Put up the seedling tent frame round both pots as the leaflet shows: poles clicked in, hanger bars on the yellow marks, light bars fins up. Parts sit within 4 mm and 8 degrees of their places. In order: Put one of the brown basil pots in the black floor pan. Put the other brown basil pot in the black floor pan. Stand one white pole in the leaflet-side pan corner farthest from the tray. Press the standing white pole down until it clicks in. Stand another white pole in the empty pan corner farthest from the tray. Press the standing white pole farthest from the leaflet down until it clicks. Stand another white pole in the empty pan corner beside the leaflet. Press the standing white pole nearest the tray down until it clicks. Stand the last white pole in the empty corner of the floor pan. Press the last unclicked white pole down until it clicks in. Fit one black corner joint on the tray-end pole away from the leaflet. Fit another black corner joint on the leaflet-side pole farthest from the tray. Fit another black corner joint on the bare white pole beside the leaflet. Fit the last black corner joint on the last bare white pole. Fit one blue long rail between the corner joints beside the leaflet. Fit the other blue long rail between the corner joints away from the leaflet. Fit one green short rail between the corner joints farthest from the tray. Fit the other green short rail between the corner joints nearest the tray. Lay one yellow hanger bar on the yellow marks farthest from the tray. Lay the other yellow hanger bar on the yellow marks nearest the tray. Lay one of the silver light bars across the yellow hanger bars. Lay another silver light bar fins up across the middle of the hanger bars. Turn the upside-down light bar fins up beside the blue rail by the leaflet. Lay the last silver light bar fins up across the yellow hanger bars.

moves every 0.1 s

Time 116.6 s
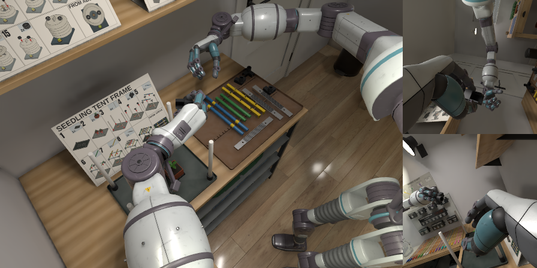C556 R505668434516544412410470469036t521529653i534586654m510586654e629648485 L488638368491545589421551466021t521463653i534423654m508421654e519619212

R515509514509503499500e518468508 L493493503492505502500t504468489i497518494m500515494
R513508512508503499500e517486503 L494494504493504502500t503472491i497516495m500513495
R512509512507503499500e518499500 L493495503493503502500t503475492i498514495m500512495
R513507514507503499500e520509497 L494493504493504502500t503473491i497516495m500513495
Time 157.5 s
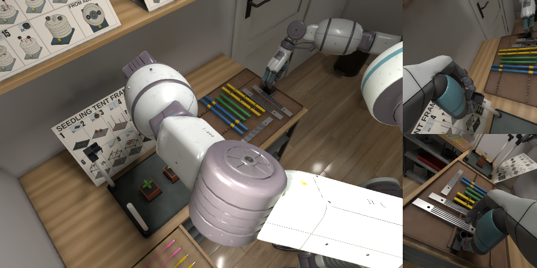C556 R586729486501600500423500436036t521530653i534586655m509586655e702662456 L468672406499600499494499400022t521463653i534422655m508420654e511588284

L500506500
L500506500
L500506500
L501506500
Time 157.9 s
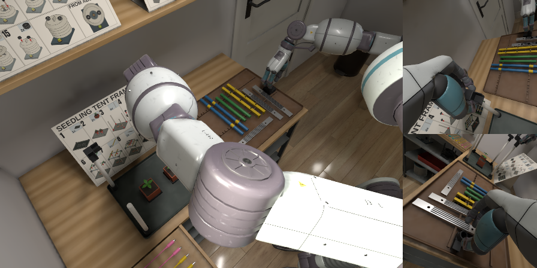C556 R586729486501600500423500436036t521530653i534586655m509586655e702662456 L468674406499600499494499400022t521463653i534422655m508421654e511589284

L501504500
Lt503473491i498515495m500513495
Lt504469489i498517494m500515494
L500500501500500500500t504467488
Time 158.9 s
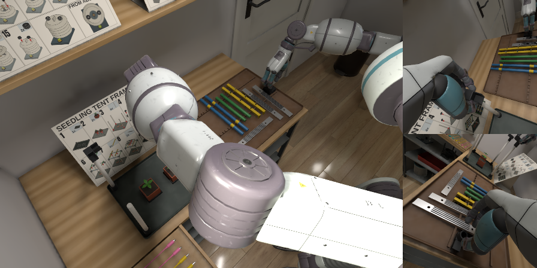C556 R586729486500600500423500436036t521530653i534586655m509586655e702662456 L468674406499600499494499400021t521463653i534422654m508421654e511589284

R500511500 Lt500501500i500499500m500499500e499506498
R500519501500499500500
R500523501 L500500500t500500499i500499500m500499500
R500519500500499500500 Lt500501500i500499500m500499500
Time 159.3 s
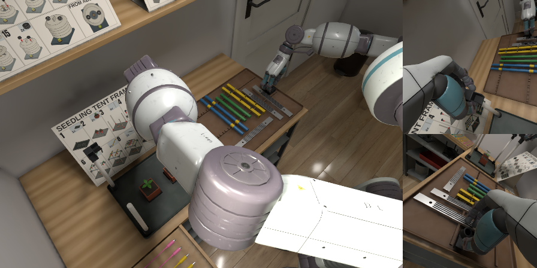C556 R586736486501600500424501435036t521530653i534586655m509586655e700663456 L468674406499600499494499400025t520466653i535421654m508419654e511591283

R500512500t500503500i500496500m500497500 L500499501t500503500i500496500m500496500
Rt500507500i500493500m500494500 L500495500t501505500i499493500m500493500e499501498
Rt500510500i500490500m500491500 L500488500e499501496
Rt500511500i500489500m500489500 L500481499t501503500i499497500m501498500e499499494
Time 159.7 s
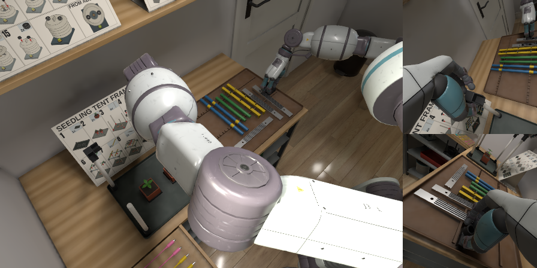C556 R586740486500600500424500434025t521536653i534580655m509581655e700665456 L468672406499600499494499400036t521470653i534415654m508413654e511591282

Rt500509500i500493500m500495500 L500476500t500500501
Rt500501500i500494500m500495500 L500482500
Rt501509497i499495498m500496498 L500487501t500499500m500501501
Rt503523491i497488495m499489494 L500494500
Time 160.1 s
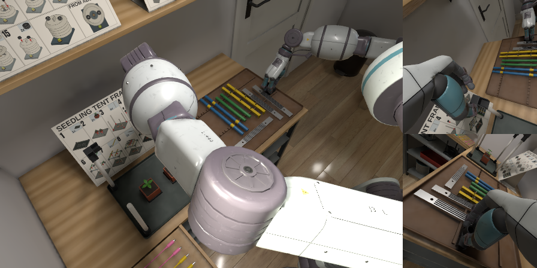C556 R586739486500600500424500434015t521539654i534574656m509576655e700664456 L468664406499600499494499400036t521470654i533414654m509414654e511588281

R500501500t504534486i497484493m499485492
Rt505535485i497483493m499484492
Ri497482492
R500498500t504535485i496481492m499483492 L500500498t500502500i500498500m500497500
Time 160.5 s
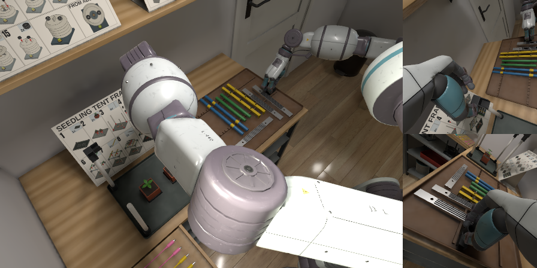C556 R586739486500600500424500434012t521542652i535574655m509575654e700665456 L468664406499600499494499400036t521470653i533414654m509414655e511588281

R500493500m498482492 L503497494501500500500
R500487500i496481493 L505493487503498499500t500502500i500498500
R500480500 L509489477506495497500
R500475499t505534485 L511487471510493494500
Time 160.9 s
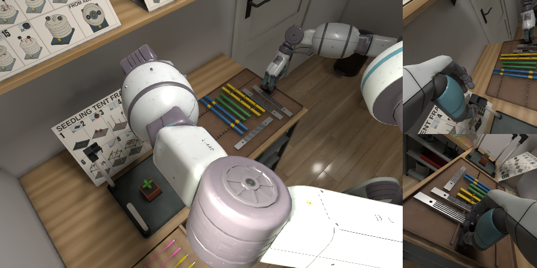C556 R586735486500600500424500435011t521543652i535573655m508574654e701663456 L470661402500600503497503400040t521472653i533412654m509411655e511585273

R499470498 L511486469513492493500
R496467496498501499500t505533486i495482493m500484492 L510487470514490493500
R490461493494501498500t505532487 L511488471515490492500
R484457490490502497500 L511488473515490492500
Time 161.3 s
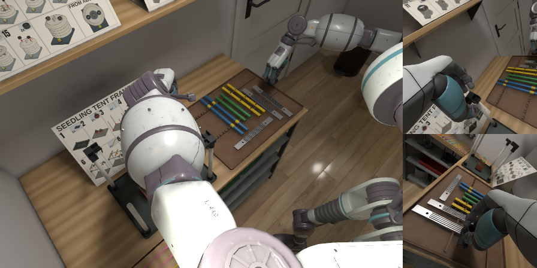C556 R585720484501600497424499435011t521543652i534574655m508574654e701659458 L475655390508597524512523403040t521472653i533412654m509411655e511586249

R479460486487503495500t505531487i497482493m500485493 L510490473515490492500
R476465483484504494500 L511489473515490492500
R474471482483504494500 L511490472514491492500e512511451
R473475481482504494500t504530488 L512489472514491493500e514510453
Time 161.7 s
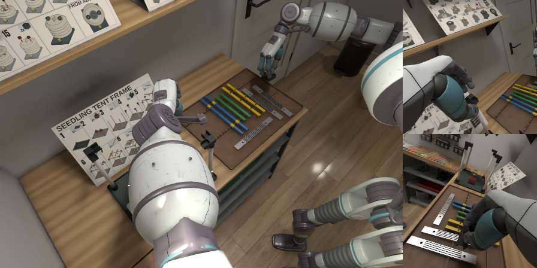C556 R575705476508597476420491440011t522542652i535573655m509575654e692655466 L480650379513588545528540413040t521472653i533412654m509411655e515590227

R473478480482504494500i496483493m499485493 L512488473515490493500e515514454
R472479479482504494500t504529488 L513490473515490492500
R471481478483504495500 L513490473515490492500
R471482477483504495500 L513491473515490493500
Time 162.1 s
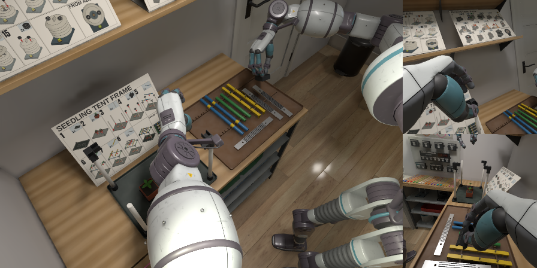C556 R564695466514586452416484448011t522542652i535573655m509575654e681653473 L485645368513575565545554429040t521472653i533412654m509411655e522597208

R472484477482504494500 L513491473514491493500
R471484476482504494500 L515491474514491493500
R471486476483505494500 L516491475515490493500
R471487476483505495500 L518494481515491493500
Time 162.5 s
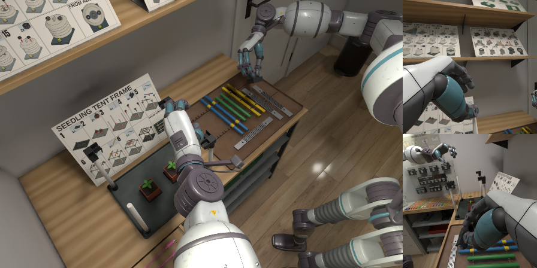C556 R553688457517572433412480456011t522542652i535573655m509575654e671651478 L490640359509561578558561446040t521472653i533412654m509411655e531611192

R472487475482505495500 L519501495513492493500e512547486
R472488474482504495500 L518508509510494495500e502540501
R471489475483504494500 L511510516e495527510
R471490475483505494500 L504508516502499499500e493514511
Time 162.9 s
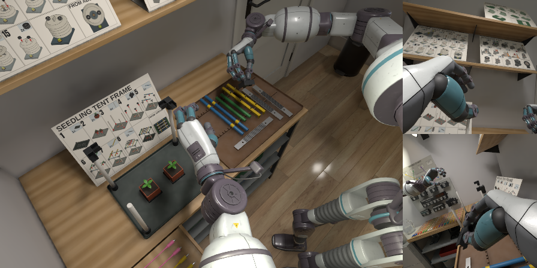C556 R540681444518549415408478468011t522542652i535573655m509575654e662650481 L498641359505547588568563463040t521472653i533412654m509411655e533625190

R472490473482505495500 Le495506507
R473489471482505495500
R473489470483505495500
R473489470483505494500
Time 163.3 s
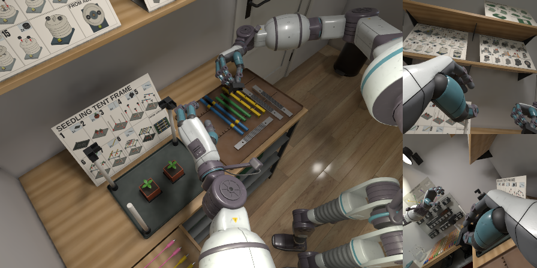C556 R528675432516524404404479479011t522542652i535573655m509575654e653652482 L498642361505547588569563463040t521472653i533412654m509411655e532627192

R474490470483505494500e483505501
R474490469483505494500e484509499
R475489468483505495500e485513497
R476490467482505495500e485517496
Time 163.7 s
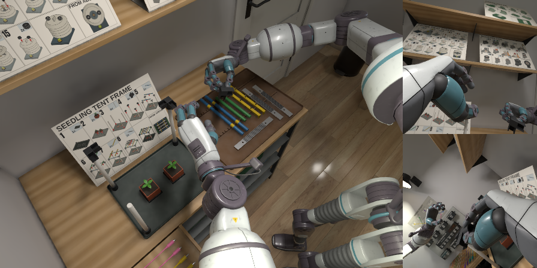C556 R518670421512502401402484488011t522542652i535573655m509575654e646655482 L498642361505547588569563463040t521472653i533412654m509411655e532627192

R477489466482506494500e488523492
R478489466483506494500e488525491
R480486464483505495500e489528488
R481487462483505494500e488532486
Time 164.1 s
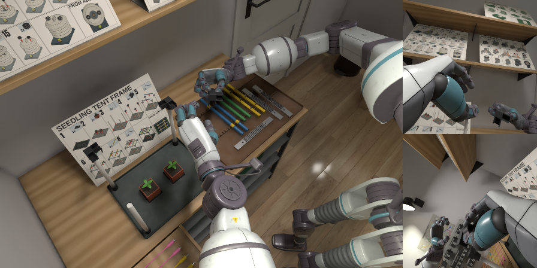C556 R507664405504473404400491499011t522542652i535573655m509575654e639665479 L498642361505547588569563463040t521472653i533412654m509411655e532627192

R481483458484505495500e485532484
R483483456487504495500
R487480456491503497500 L500499500
R492482461495502498500
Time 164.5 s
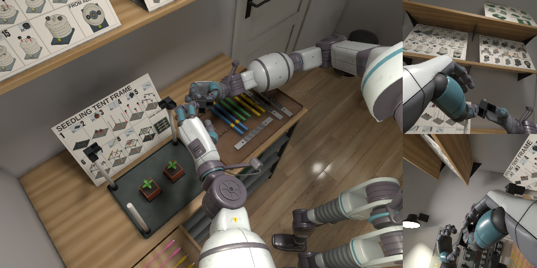C556 R499656388497455411400498505011t522542652i535573655m509575654e633678472 L498642361505547588569563463040t521472653i533412654m509411655e532627192

R496485472
R499490483499501500500
hold
R501499498
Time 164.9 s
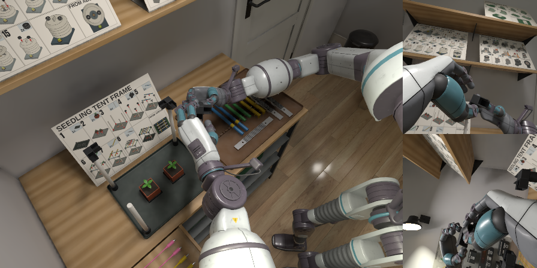C556 R498652380495452412400499506011t522542652i535573655m509575654e630682469 L498642361505547588569563463040t521472653i533412654m509411655e532627192

hold
hold
L500502504499500501500
L500504509499500502500
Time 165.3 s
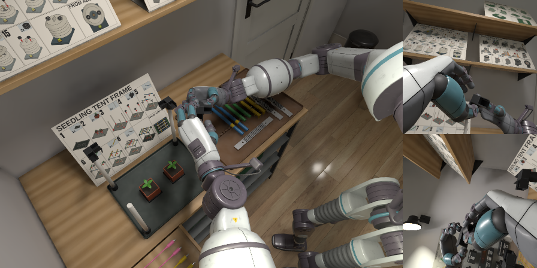C556 R498651380495453412400499506011t522542652i535573655m509575654e631682469 L498642361504547588568563463040t521472653i533412654m509411655e532626192

L500507517498500502500
L500511521498499502500e486497520
L501509519e488498518
L501507513e492502512
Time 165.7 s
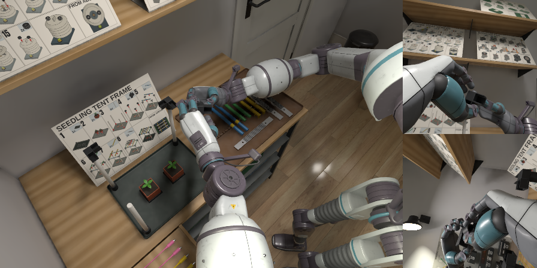C556 R498651380495452412400499506011t522542652i535573655m509575654e631682469 L498645368503549587567564462040t521472653i533412654m509411655e527626199

Le496502506
L500501501
hold
Lt500498500i500501500m500502500
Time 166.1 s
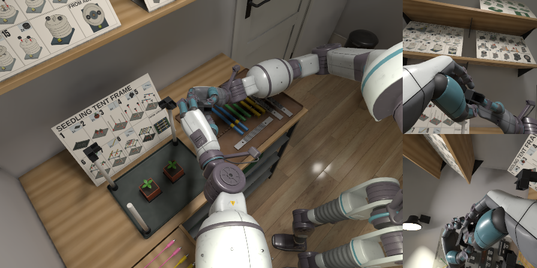C556 R498651380495453412400499506011t522542652i535573655m509575654e631682469 L498646370502549587567564462040t521472653i533412654m509411655e526627201

Lt500495500i500505500m500506500
Lt500491500i500508500m500509500
Lt500489500i500510500m500511500
Rt505529489i495482493 Lt500493500i500510500m500506500
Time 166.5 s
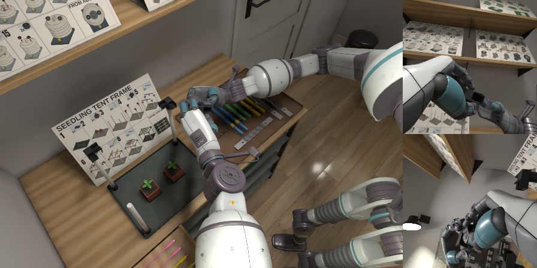C556 R498651380495452412400499506011t522542652i535573655m509575654e631682469 L498647371503549587567564462027t521466653i534419655m509419655e526627201

Lt500500499i500500499m500501500
Lt501486496i499505498m499506497
Lt503473491i498510496m499512494
hold
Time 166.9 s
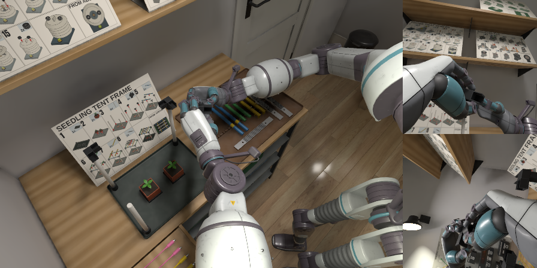C556 R498651380495452412400499506012t522542653i534573655m509574654e631682469 L498647370503549587567564462024t522465653i534420654m509421655e526627201

Lt502474492i498512497m500513495
hold
Lt502474492
Lt502473491i498513496m499513494
Rt504523492i497486495m499489495 Lt502472490m499514494
Rt501508498i499495499m500496499 Lt502471490i498514496
Rt500499500i500501500m500501500
Lt502470489i498514495m500515493
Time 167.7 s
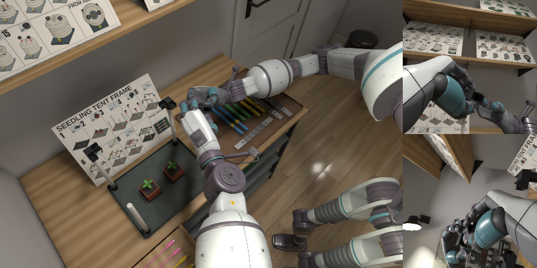C556 R498651380495452412400499506015t521540653i535575655m509576655e631682469 L498646370503549587567564462022t521464653i534421654m509421654e526627201

Rt500499500 Lt503469489i498515495
Ri499500500m500500499
Rt500497500i499502500m500503500 Lt503468488m499516493
Rt500493500i499508500m500507500 Lt503467488i497515495
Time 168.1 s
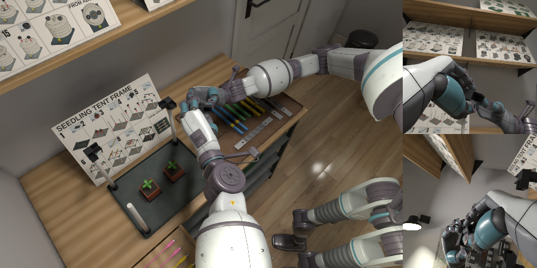C556 R498651380495452412400499506019t521539653i534577655m509578654e631682469 L498647370503549587567564462022t521464653i534422654m509421654e526627201

Rt500493500i499508499m500508500
Rt500496500i499507499m500505500 Lt504466487i497516494m499517492
Ri500501499m500501500
Rm500498500 Lt504465486i497517494
R500500501i501498500 L500500499
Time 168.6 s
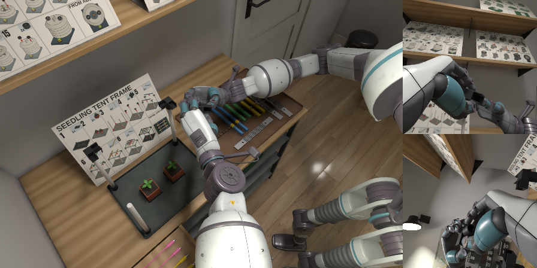C556 R498651380495452412400499506030t521533653i533584654m509584654e631682469 L498646370502549587567564462022t521463653i534422654m509421654e526627201

R500503506 L500497494
R501506511t500501500i500500501m500499500 L500493488
R501509517t500504500i500497500m500496500 L499489482
R500508522501501500500i500496500 L497486476500499499500e513483480
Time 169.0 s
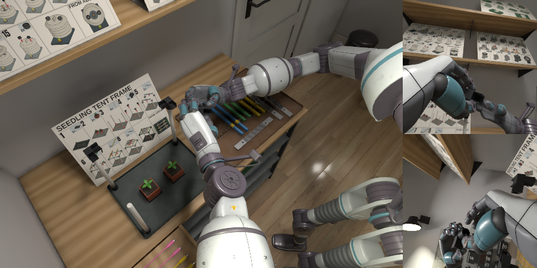C556 R498654384495453412400499506027t521534653i534582655m509581654e632680470 L498644366502549587567564462021t521463653i534422654m509421654e528625196

R494496525504506501500t501500500i500499500m500499500 L490483472498494496500e513466479
R488481525508510502500t501508498i499495499m500496498 L484481470497489493500e513452482
R484473521511513502500t500500501i500499500m500499500 L482484475496485491500
R482471518512514502500t500503500i500498500m500498500 L482486481495484491500
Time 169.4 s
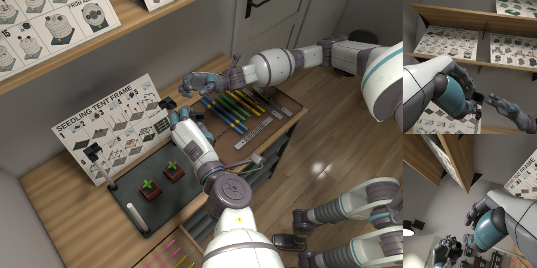C556 R493648394485462409402496518017t522540652i533578654m509577653e634675474 L492637354495551586577557471021t521463653i534422654m509421654e534609189

R481474515513514501500t501512496i499494498m500494498 L481490486495483491500
R482476514514513501500t500502499i500499500m500499500 L480491487495483491500
R483478513515513500500t499497501i500501501m500502501 L481492488494483491500e501453512
R484481513515513500500t499492503 L481491488494483491500e501452515
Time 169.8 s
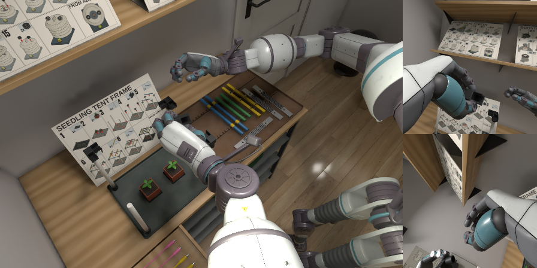C556 R485639400468480407407489535013t522543652i533576654m509576654e633667478 L483633348483558580589544487021t521463653i534422654m509421654e535590191

R485485513516512499500 L480490489494483491500e501456517
R486489513516510498500 L479491490495483490500e501459518
R487491513517509498500 L479491490495483490500
R489496513517509497500 L478493490494483490500
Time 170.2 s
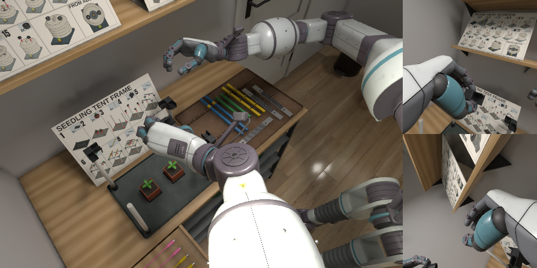C556 R478634406454502411413481545020t521538653i533578655m509578655e631653484 L475630343473566571595531507021t521463652i534422654m509421654e535574198

R490498513518508497500 L478492490494483491500
R492500513518507496500 L479492491495483491500e499470525
R493502513518506496500 L479493490495483491500e500471524
R495505512518505495500 L479493490495483491500e499473525
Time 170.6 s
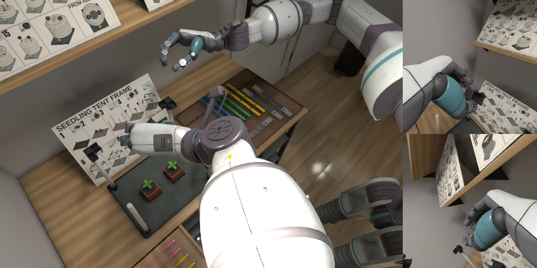C556 R474636411446527420416473548020t521538653i533578655m509578655e629632489 L465627338467574559594519528021t521463652i534422654m509421654e535563206

R497507513518504495500e498467503 L478494490495483491500e498477526
R498510514518503494500e500471501 L478495490495483491500
R500512514518501493500 L478493489495484491500
R503517517520501492500 L479498488494483490500
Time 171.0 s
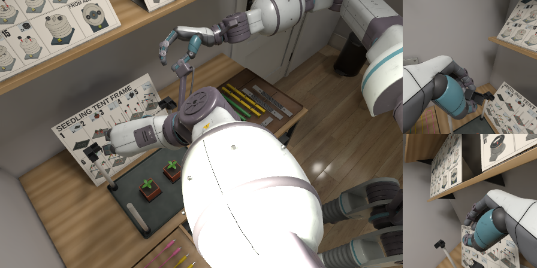C556 R473640417445548431416468545020t521538653i533578655m509578655e629620490 L456626332466582546587509549021t521463652i534422654m509421654e535555216

R505518516521499492500 L479497487495483491500
R507520513520497492500 L480498486495483491500e495490525
R509522512518496492500 L482504483495483490500t505465486m498518492e494493524
R510522512518496492500 L485506483495484491500e493496524
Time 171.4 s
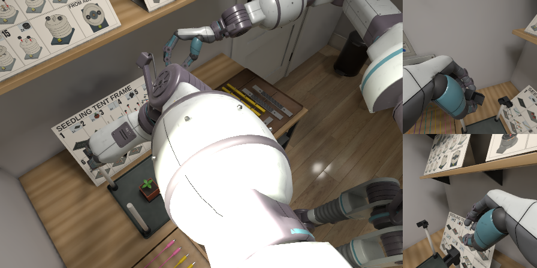C556 R476650424453571447412467533020t521538653i533578655m509578655e630616490 L448626325468589532573501569021t521463652i534422654m509421654e532552225

R511523511517495492500 L489511483495484491500e492499522
R513527510517494491500 L493519484495483490500
R513524511516492491500 L496517487495483491500
R515528511515491491500 L499521489495484491500
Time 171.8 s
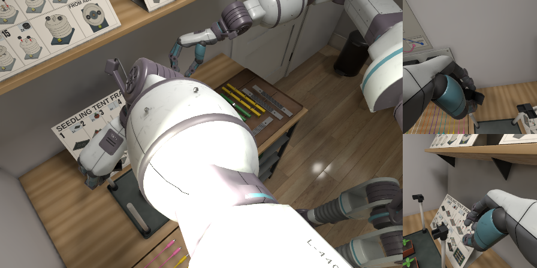C556 R482660429467587464406472518020t521538653i533578655m509578655e630615490 L445632318475595520554497584021t521463652i534421654m508422654e529553234

R517530510514490491500 L501524492495484491500
R518529509514490491500 L501523494495483491500e487511527
R520530509514489491500 L501524495495483491500e487512528
R520532509513488491500 L501525496495484490500e487514528
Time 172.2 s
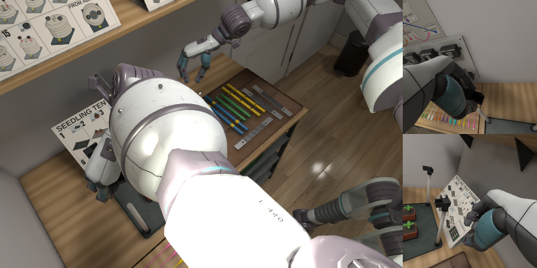C556 R490674434483596479402482499020t521538653i533578655m509578655e631614490 L446642314484598509532497595021t521463652i534421654m508422654e523558244

R521533508511487491500 L501528497495484490500
R521534508510486491500 L501531498496484491500
R521535508510485492500 L501538498496487492500
R522536507509485492500 L501541498497490494500e487527517
